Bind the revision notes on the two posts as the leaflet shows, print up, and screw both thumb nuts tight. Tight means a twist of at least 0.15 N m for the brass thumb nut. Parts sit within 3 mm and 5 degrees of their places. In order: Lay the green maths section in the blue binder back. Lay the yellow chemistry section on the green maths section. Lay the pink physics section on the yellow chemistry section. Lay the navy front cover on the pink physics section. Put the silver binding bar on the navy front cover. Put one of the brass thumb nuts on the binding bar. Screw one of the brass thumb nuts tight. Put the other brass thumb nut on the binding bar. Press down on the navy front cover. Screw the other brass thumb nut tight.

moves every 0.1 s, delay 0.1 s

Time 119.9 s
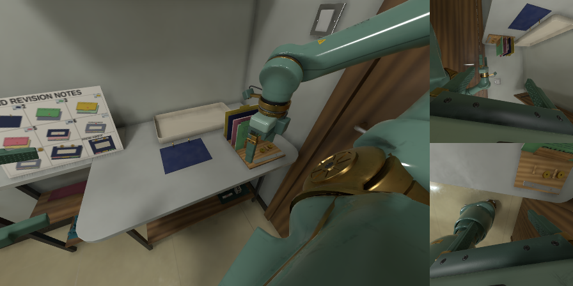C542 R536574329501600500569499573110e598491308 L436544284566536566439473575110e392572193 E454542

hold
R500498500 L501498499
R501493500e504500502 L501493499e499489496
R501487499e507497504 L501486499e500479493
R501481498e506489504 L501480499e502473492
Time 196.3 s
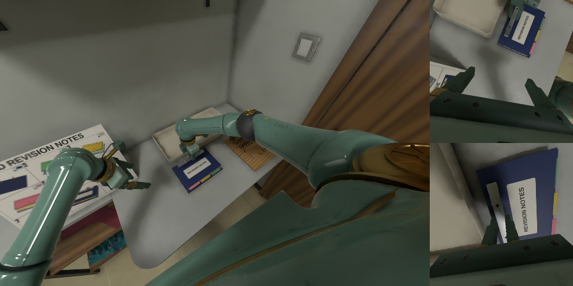C549 R471656363500600499562499421017e528572331 L429625318527590534575502434110e406596230 E469550

R499505502
R499505500
R500506500
R500506500
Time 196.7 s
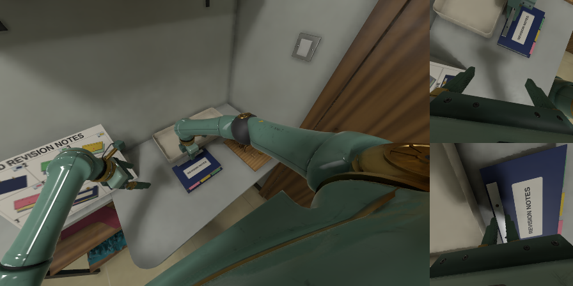C549 R470659365500600500562500422017e525573329 L429625318527590534575502434110e406596230 E469550

R500507499
R500506499
R501503499
R501501499
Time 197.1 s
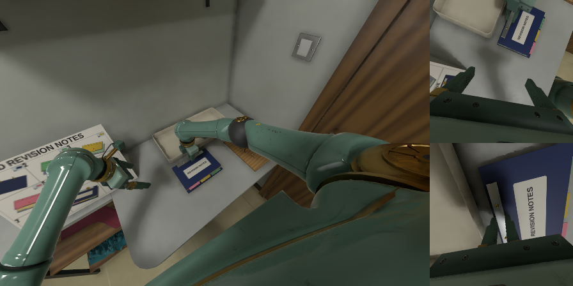C549 R470661365500600500562500421017e523574327 L429625318527590534575502434110e406596230 E469550

hold
hold
R501500499500500500519
hold
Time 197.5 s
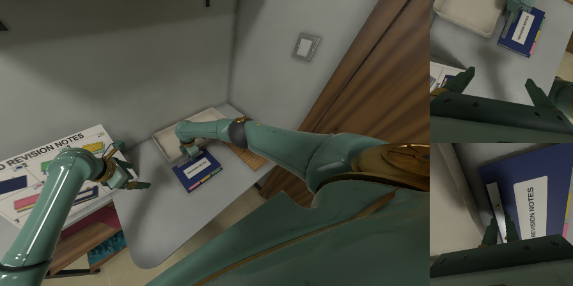C549 R470662365500600500562500421019e523574327 L429625318527590534575502434110e406596230 E469550

hold
hold
R500496500
R500491500
R501485500500500500497
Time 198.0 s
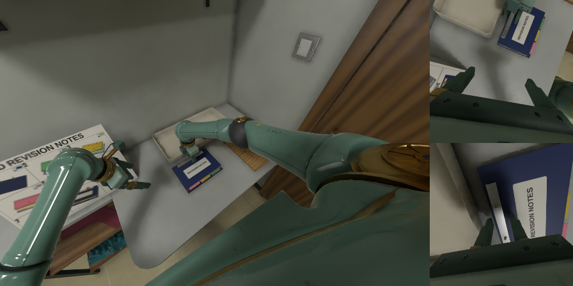C549 R470661365500600500562500421036e523574327 L429625318527590534575502434110e406596230 E469550

R504482501e513488512
R511481502
R519483502
R527485503
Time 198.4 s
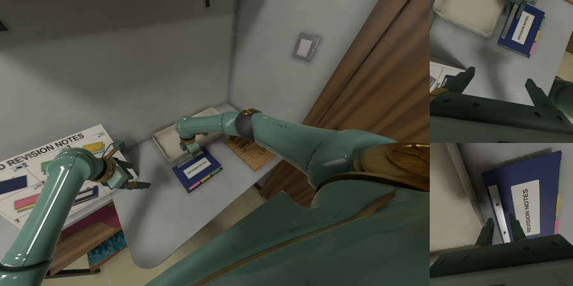C549 R472655365500600501562501421033e529570332 L429625318527590534575502434110e406596230 E469550

R534486504
R540488505
R545489506
R549491506
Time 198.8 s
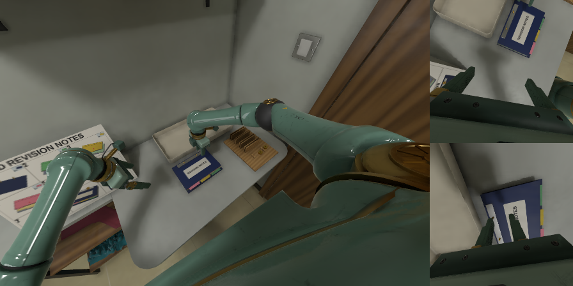C549 R486649366500600501562501421033e546566338 L429625318527590534575502434110e406596230 E469550

R552492506
R555494506
R556494507
R556495507e542488493
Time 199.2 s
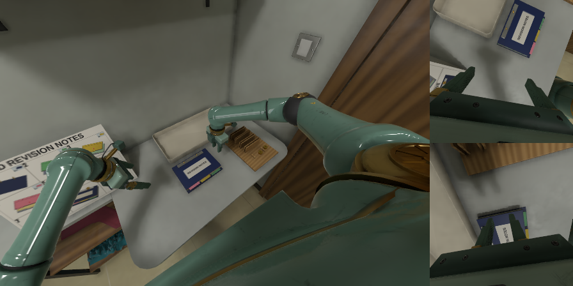C549 R507645369500600501562501421033e566562339 L429625318527590534575502434110e406596230 E469550

R555497507e539488491
R555498507e537489489
R555499506
R553500505
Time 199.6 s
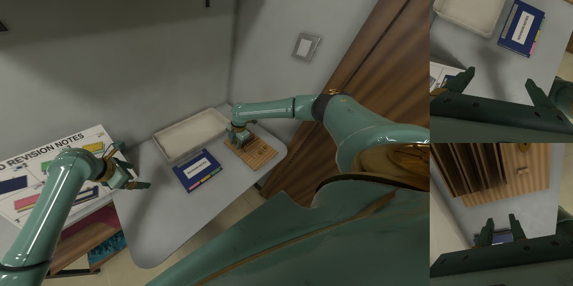C549 R531644372500600500562501421033e584557335 L429625318527590534575502434110e406596230 E469550

R550502505
R546504506
R542507505
R537509504
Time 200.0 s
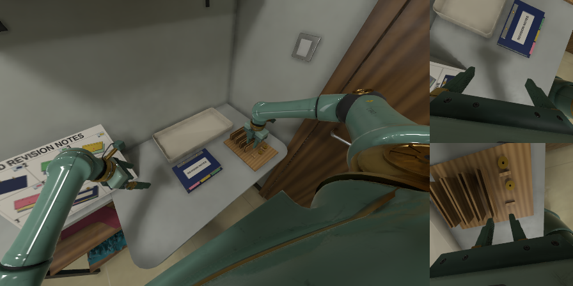C549 R552645374500600500562500421033e595554329 L429625318527590534575502434110e406596230 E469550

R531512503
R523515502
R514519501
R507522500
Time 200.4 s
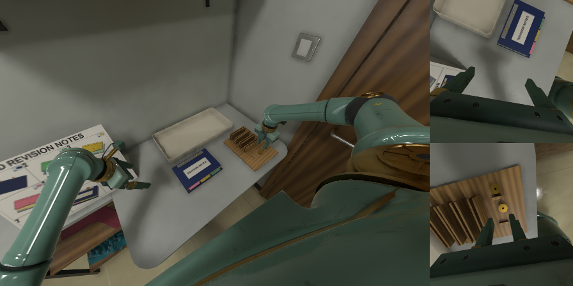C549 R566650376500600500562500421033e599555327 L429625318527590534575502434110e406596230 E469550

R502524499
R500519499
R500509499
hold
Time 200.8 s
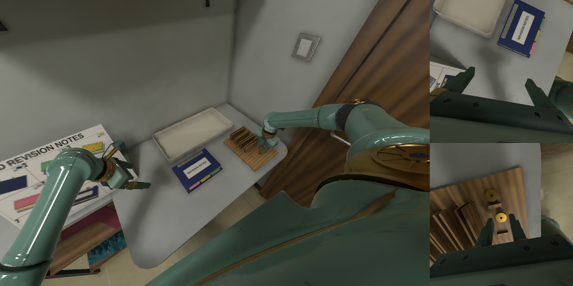C549 R567659376500600500562500421033e596560327 L429625318527590534575502434110e406596230 E469550

hold
hold
hold
R500505500499500499500
R499510500
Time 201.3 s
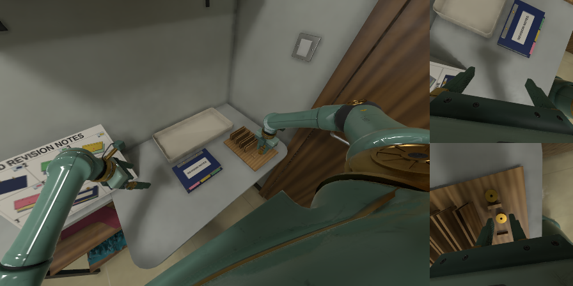C549 R567660376500600500562500421033e595560327 L429625318527590534575502434110e406596230 E469550

R498512499
R500509499
R500505499
hold
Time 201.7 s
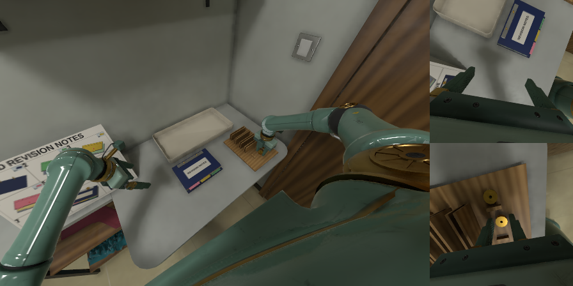C549 R567664376501600499562499421033e593563328 L429625318527590534575502434110e406596230 E469550

hold
R500499500500500500467
hold
hold
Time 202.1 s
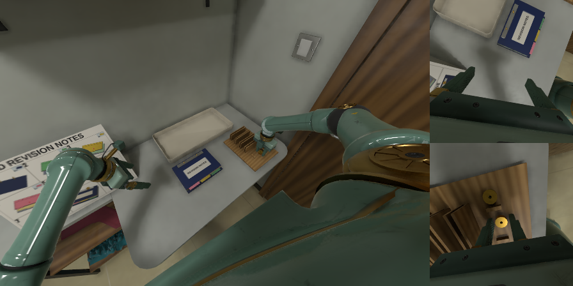C549 R567665376501600499562499421029e592564328 L429625318527590534575502434110e406596230 E469550

hold
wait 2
R500492500
R501483500
R501472500
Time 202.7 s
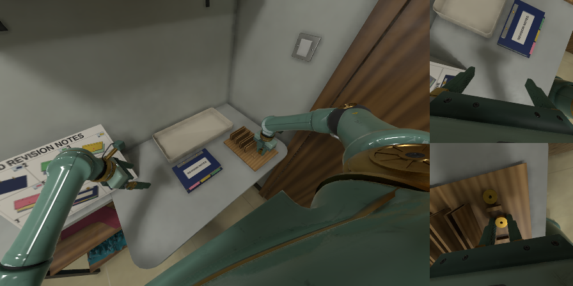C549 R567664376501600499562499421024e593563328 L429625318527590534575502434110e406596230 E469550

R500466500
R497465500500499500500
R495469499500497500500
R488474498500494500500
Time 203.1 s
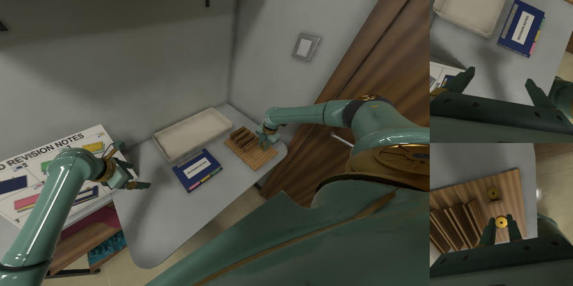C549 R567651376501600500562500422024e599556326 L429625318527590534575502434110e406596230 E469550

R481479497499492500500
R474485495499488500500e494495506
R468490494500485501500
R463494494500482500500
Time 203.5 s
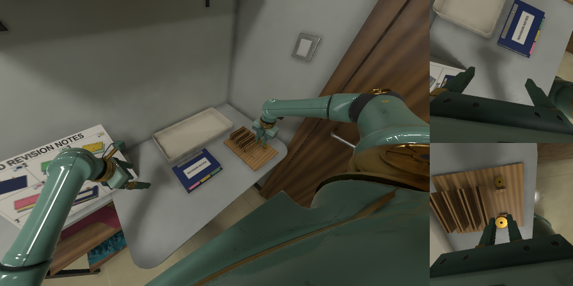C549 R559642374501600500571499430024e599552327 L429625318527590534575502434110e406596230 E469550

R460496493500480500500
R457499492500478500500
R454501492500478501500
R452503492500478501500
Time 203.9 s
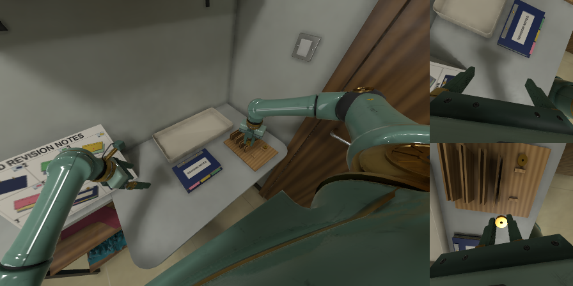C549 R543640371501600500589499454024e592554331 L429625318527590534575502434110e406596230 E469550

R451504491500478501500
R450505491500478500500
R449506491500478500500
R448508491501478500500e459510509
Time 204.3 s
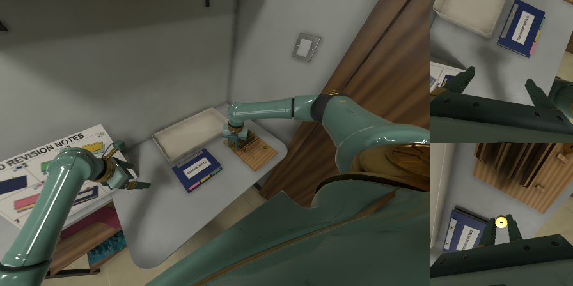C549 R522642368500600500599500485024e579559336 L429625318527590534575502434110e406596230 E469550

R449508491501478501500e457509507
R449508491500478501500
R450509491500478501500
R451509491501478500500
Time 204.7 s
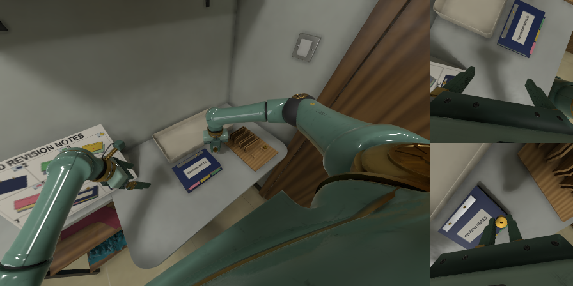C549 R500646365500600500598500518024e561564339 L429625318527590534575502434110e406596230 E469550

R453509492501478500500
R455509493500478501500
R457509494500479501500
R461509495501481500500
